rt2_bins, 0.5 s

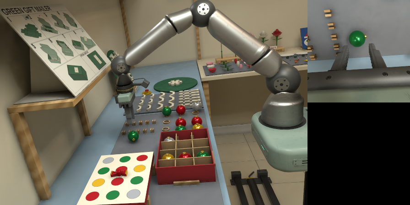R 626 -16 118, 0 0 -100, 0 100 0, 40. Base. Camera 384 972 551, 13 -93 -35, -99 -8 -14

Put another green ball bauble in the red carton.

0 129 125 120 129 128 127 162 128 128 128
